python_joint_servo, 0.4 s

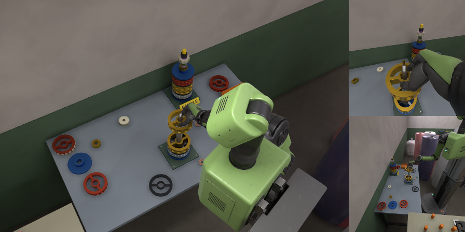R joints -15 23 120 -60 77, 458 -266 281, 43 34 -84, 63 -77 1, 18, tips 15 24 124, 15 70 125, 7 45 63, -11 43 56. Torso joints 885. Base. Camera -109 459 1590, 37 -45 -81, -75 -66 2
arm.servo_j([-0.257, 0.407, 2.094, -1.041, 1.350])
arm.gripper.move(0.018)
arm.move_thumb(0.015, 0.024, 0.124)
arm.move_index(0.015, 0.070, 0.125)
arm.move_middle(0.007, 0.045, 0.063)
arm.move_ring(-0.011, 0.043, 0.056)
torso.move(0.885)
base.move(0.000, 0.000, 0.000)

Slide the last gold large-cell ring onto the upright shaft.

arm.servo_j([-0.263, 0.399, 2.059, -0.997, 1.338])
arm.gripper.move(0.004)
arm.move_thumb(0.017, 0.045, 0.118)
arm.move_index(0.018, 0.048, 0.118)
arm.move_middle(0.007, 0.045, 0.062)
